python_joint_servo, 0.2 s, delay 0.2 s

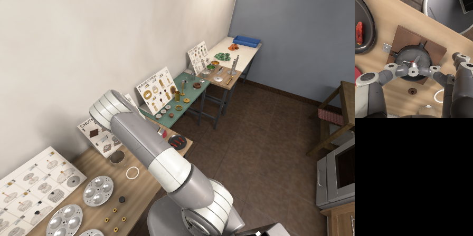R joints -31 57 -30 119 -100 -31 -12, 494 18 50, 0 0 -100, -78 62 0, 17, tips 0 -23 157, 30 98 175, 0 18 160, -30 98 175. Torso joints 926. Base. Camera 11 121 974, 61 -30 -74, -44 -90 0
arm.servo_j([-0.534, 0.996, -0.531, 2.072, -1.741, -0.532, -0.202])
arm.gripper.move(0.017)
arm.move_thumb(0.000, -0.023, 0.157)
arm.move_index(0.030, 0.098, 0.175)
arm.move_middle(0.000, 0.018, 0.160)
arm.move_ring(-0.030, 0.098, 0.175)
torso.move(0.926)
base.move(0.000, 0.000, 0.000)

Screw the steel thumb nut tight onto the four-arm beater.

arm.servo_j([-0.577, 1.021, -0.578, 2.065, -1.684, -0.585, 0.579])
arm.gripper.move(0.002)
arm.move_thumb(0.000, -0.015, 0.153)
arm.move_index(0.030, 0.097, 0.176)
arm.move_middle(0.000, 0.004, 0.153)
arm.move_ring(-0.030, 0.095, 0.176)
